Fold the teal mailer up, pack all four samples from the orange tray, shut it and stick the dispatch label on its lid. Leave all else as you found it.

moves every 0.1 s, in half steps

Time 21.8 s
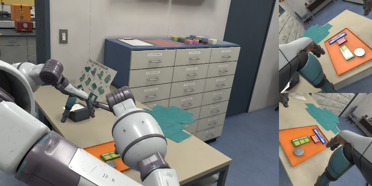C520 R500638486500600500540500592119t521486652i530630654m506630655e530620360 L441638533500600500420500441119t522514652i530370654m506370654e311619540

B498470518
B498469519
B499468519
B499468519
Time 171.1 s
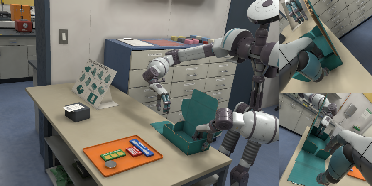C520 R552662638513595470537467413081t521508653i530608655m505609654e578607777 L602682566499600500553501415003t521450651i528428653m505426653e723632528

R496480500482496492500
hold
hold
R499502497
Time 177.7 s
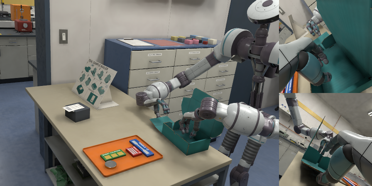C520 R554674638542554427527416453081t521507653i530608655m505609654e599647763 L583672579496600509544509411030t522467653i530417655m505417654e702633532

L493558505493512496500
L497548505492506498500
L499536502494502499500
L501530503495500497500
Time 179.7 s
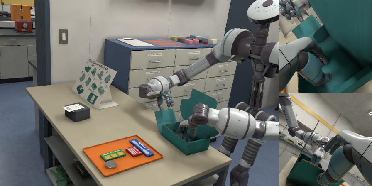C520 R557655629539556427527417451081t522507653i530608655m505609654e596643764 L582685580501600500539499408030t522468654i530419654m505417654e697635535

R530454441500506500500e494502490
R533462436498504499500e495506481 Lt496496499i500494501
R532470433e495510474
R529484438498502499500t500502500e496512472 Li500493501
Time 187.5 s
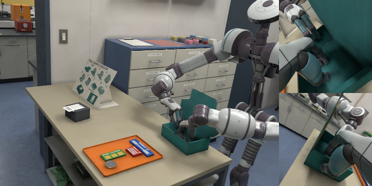C520 R571677615517594472548467419018t522541652i530579654m506580654e580630756 L582685580500600500539500408026t521465652i530420654m506418654e697636535

R495528501507500504500t500503499m500498499
R498520496524500514500t500503499m500497499
R500516493534500517500t500503499i500493498m500495498
R498516492532500516500i500492498
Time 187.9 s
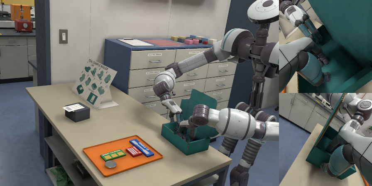C520 R571679614509598484550481416018t522542652i530581655m505581654e577628752 L582685580500600500539500408026t521465652i530419654m506418654e697636535

R499516495523500511500t500505499
R496516500t500507498i499492498
Rt500508498
Rt501509498i499492498m501496500
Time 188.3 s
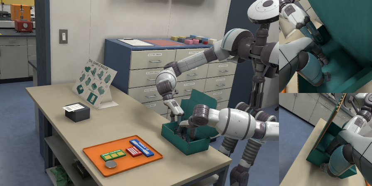C520 R572679614504600493551492414018t522541652i530580654m505580653e574626748 L582685580500600500539500408026t521465652i530420654m506418654e697636535

Rt501510498i500491498m501495500
R494516503498500499500t501511497i500490497
R493514505495500497500t501512496e506502513
R491514507492500493500t501513496i500489497m500494498e509504517
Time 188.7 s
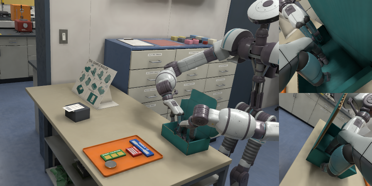C520 R572679614505599490551489415018t522542652i530580654m506580654e574626749 L582685580500600500539500408026t521465652i530420654m506418654e697636535

R490514508491500492500i500488497e510508518
R491512507491500492500t501513496m500493498
R491512507491500492500t501513496i499486496
R491510507488500493500
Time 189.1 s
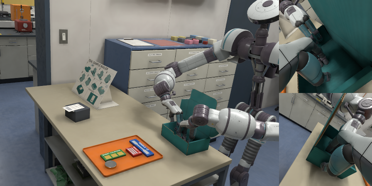C520 R571679615510598482550479416016t522544651i530580655m506581655e576627752 L582685580500600500539500408026t521465652i530419654m506418654e697636535

R491510507488500493500t501514495i499484495m500491497
R491510507491500492500
R490508508491502492500t502514495i500483494m501490496
R493508505498502496500
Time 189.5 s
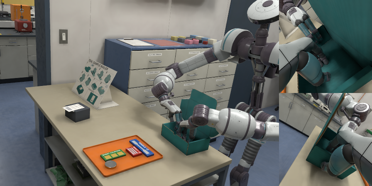C520 R571680615514596475549471418016t522546651i530581655m506582655e579630755 L582685580500600501539501408026t521465652i530419654m506418654e697636535

R495510501511500504500t502515495i499481494m501488496
R497510498523500511500
R498514499529500514500t502516494i499480493m500487495
R497518498527500513500t502518493i500480493
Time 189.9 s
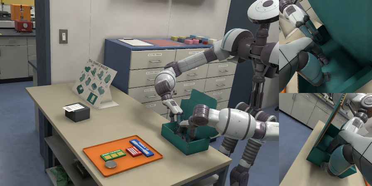C520 R571680614506599489551488415016t522544651i530580654m506580654e575626751 L582685580500600500539501408026t521465652i530419654m506418654e697636535

R496520500525500512500
R494520503520500509500t502523491m500490497
hold
R490522508t503525490i499481494
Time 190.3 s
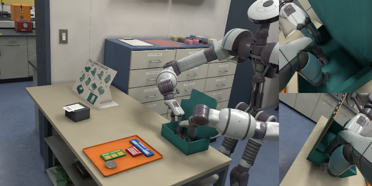C520 R572679614500600498551498414016t522542652i530578653m506579653e572624746 L582685580500600501539501408026t521465652i530419654m506418654e697636535

Rt503526490m501490497
hold
R491524507t501513496i500491498m500495499
R493530505t500499500i500499500m499500500
R493534505i500501500
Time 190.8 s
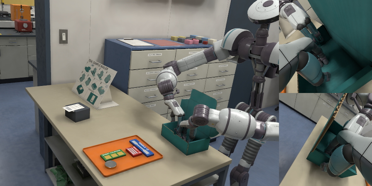C520 R571680614500600498551498414017t522542652i530580654m506580653e572624746 L582685580500600500539501408026t521465652i530419654m505418654e697636535

R494538503t500499500m500501500
R495528501t500499500i500498499e501500498
Rt500499500i500498500m500499500
Rt500497500i500500499m500501500
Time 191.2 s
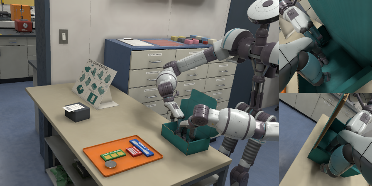C520 R571683614500600499551499414024t522540652i530584654m505584654e572624745 L582685580500600500539500408026t521465652i530419654m506418654e697636535

R495514504t500496500
Rt500496501i499501500m501502501
Rt499501501i499503501
Rt499501501
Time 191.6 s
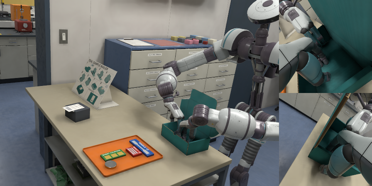C520 R571684614500600499551500414031t522536653i530587654m506587654e572624745 L582685580500600500538500408026t521465652i530420654m506418654e697636535

Rt500503500i500501500
R496508502t500503500m500499500
Rt500503500m500499500
Rt500503500m500499500
Rt500503500i501500500
Ri501500500
Rt500502500i500500501m500499500
Rt500502500i499500500
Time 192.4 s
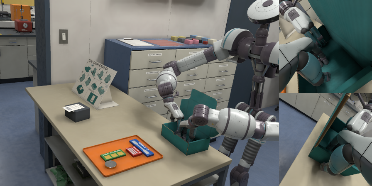C520 R571684614500600500551500414027t522543653i530590655m506589655e572624746 L582685580500600500538500408026t521465652i530420654m506418654e697636536

Rt500502500
Rt500502500
Rt500505498i500493499m500497499
Rt502519493i500484497m500492498
Rt504531486i500476494m500487496
Rt504533485i500475493m500486496
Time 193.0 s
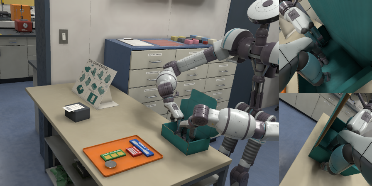C520 R571684615500600500551500414020t522546652i530586654m506587654e573624746 L582685580500600500538500408026t521465652i530420654m506418654e697636536

hold
Rt504531486
Rm500496499
R502500492t504528487
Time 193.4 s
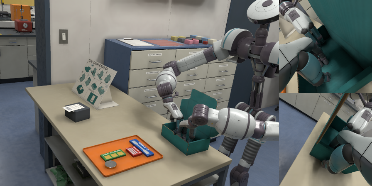C520 R570685616500600500551500414004t522553650i530576652m506578652e573624746 L582685580500600500538500408027t521466652i530421654m506418654e697636535

Ri499486496m501495499
hold
Ri500486495m500495498
R502502492
R500502496
R498500499
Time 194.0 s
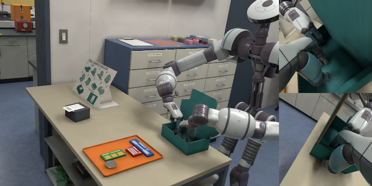C520 R570684616500600500551500414004t522553650i530577653m506578652e573624746 L582685580500600500538500408026t521466652i530420654m506418654e697636535

R496498502
R495496504t503528487i499482494m501491497
R496492502
R496488500
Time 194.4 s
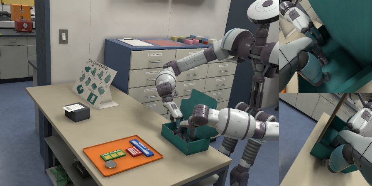C520 R570684616500600500551500414004t522555651i530579654m506580653e573624747 L582685580500600500538500408026t521465652i530420654m506418654e697636535

R499488495
R503486490t504526487i500480493m500489495
R503488490t504528486i500479493m500488495
hold
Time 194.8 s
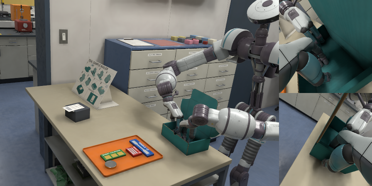C520 R570683616500600500551500414003t522554651i530578654m506578653e572624747 L582685580500600501538501408026t521466653i530421654m506418654e697636535

hold
R501494494 L503528495
R500500496 L503512495502498501500m500499501
R499506497 L500492496505494503500t500502501i500495501m500498501
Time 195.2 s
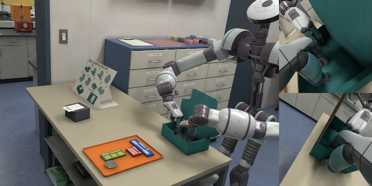C520 R570683616500600500551500414003t522554651i530577654m506578653e572624747 L582685580500600502539502408027t521466653i530419654m505417654e698636535

R498508499 L497468498509492505500t500503501i500495501m500497501
L496444500510492506500i500497500m500498500e510486487
L493432505511492504500
L487424506513490505500
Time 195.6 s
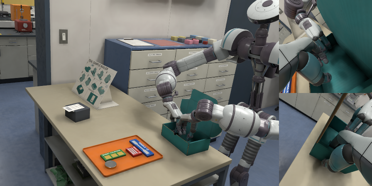C520 R570684615500600500551500414003t522554651i530577654m506578653e573624747 L580672580496599509545510411033t521469654i530415655m505415655e700634533

L483424509515488506500
L482430508512490507500
Ri499481493m501488495 L484446507509492505500
L488462505508494502500
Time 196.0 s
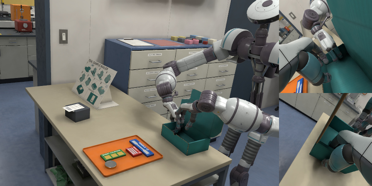C520 R570684615500600500551500414003t522554651i530577654m506578653e573624747 L576657582490598516550519416033t521469654i530415655m505415655e699632532

L495484504
hold
hold
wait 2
R502502501
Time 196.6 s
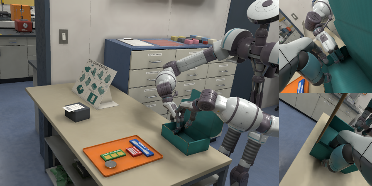C520 R570684615500600500551500414003t522554651i530577654m506578653e573624747 L576656583490598518551520416033t521469654i530415655m505415655e699632532

R505502503
Rt503528486m500487494 L500504500
hold
hold
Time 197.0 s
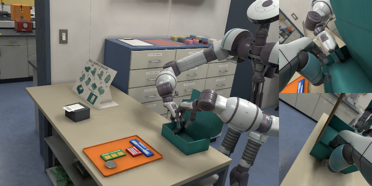C520 R571684616500600500551500414003t522554651i530577654m505578653e573624747 L576656583490598518551520416033t521469654i530415655m505415655e699632532

hold
Lt508498500i500493501m500498500
Lt539480496i501466499m500480505
Lt560456480i504439488m500450503
Lt555435460i506430475m500416484
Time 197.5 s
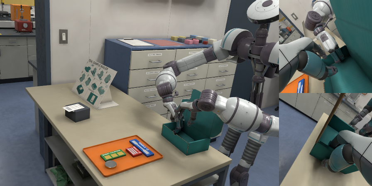C520 R571684616500600500551500414003t522554651i530577654m505578653e573624747 L576656583490598518551520416044t560451650i531381654m505392660e699632532

Lt521428447i506447472m501421468
Lt493444456i504469477m501450470
Lt483470477i501490491m501487489
Rt503528487i500482493m501487493 Lt488490494i500509507m500503503
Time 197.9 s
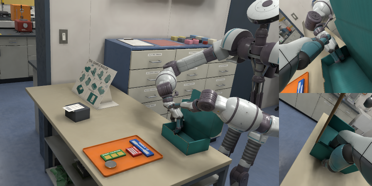C520 R571684616500600500551500414003t522554651i530577654m505578653e573624747 L576656583490598518551520416035t579376593i537326624m506314630e699632532

Lt498506508i497557525m500538523
Lt497522521i494606500m501603514
Lt485535528i493604448m501625462
Lt473535523i496560437m501589430
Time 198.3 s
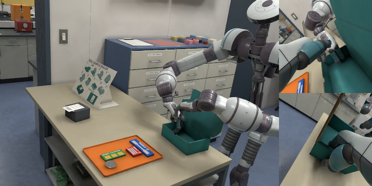C520 R571684616500600500551500414003t522554652i530577654m506577652e573624747 L576656583490598518551520416000t571395614i531435625m507421644e699632532

Lt476525514
Lt487512504i500501489
Lt496506501i500500494m500500492
Li500498496m500499494
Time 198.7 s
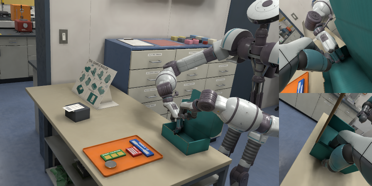C520 R571684616500600500551500414003t522554652i530577654m506577652e573624747 L576656583490598518551520416000t548418626i530449584m507451585e699632532

R492500509 L491502511502498501500t499502501i500499496
R479500527500498500500 L478506529503494502500t499500500m500499498
R465502544500496500500t502527487m501486493 L461512554506490501500t498499499
R454502554500494500500 L444514576512486500500t497499499
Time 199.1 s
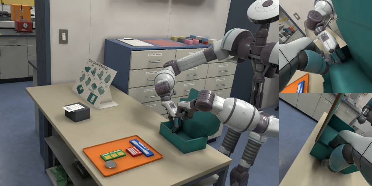C520 R567684621500600500552500415003t522554652i530577654m506577652e573623751 L571658588489597520554523419000t549421627i530448581m507450580e696634535

R451500557500494500500 L428512588515486497500
R450500559500494500500 L416510592518486492500e425522553
R451502557500494500500 L412510587525490485500
R452502558500494500500e501478531 L417514579530494476500
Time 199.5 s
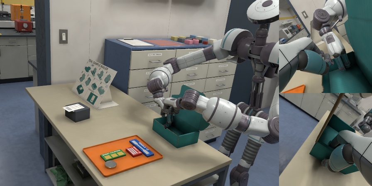C520 R556684633500600499556499417003t522554652i530577654m506577652e574619758 L554660608493594533563530428000t548421627i530448581m507450580e679639547

R452502558500494500500 L429516574538498467500
R451500557502494501500 L442514571546502462500
R456500551502496501500 L453514572545504464500
R465500540500496500500 L455508573537504468500
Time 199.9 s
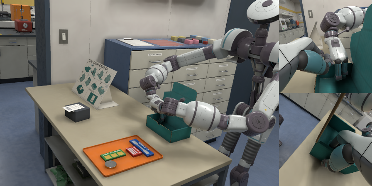C520 R545684645500600500559500420003t522554652i530577654m506577652e574616763 L542662624517577561571533438000t548421627i530448581m507450580e660641564

R480500526 L456510567524504479500
R491500511i499482494m500486492 L463524559
R498500503502500501500 L475532550
R501500498 L486532540
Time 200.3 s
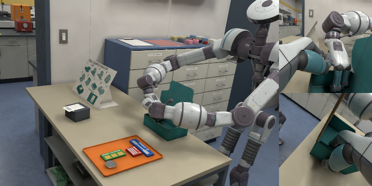C520 R542684648501600500560499420003t522554652i530577654m506577652e574615765 L534666638526568568572533440000t548421627i530448581m507450580e648640577

L492522525
L496510511
hold
hold
